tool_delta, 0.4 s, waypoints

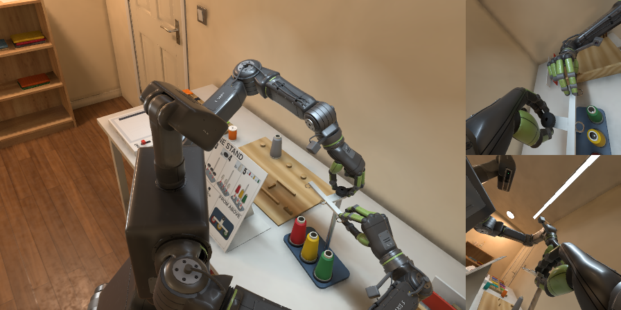R 318 750 706, -46 34 82, -16 -94 30, 4, tips 16 35 125, 25 54 126, 6 54 124, -10 43 56, -22 42 51. L 326 729 797, 0 100 0, -89 0 46, 23, tips 15 -25 124, 24 -65 125, 6 -62 126, -10 -40 66, -22 -39 59. Base. Camera 1008, 2 61 79, 100 -2 0

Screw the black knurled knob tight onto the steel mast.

R500498501500499500496t499512496i497490497m499499500r500500500l500500500 L500500500500500517483t501485497i499509498m499507497r500500495l501499497 B500500500
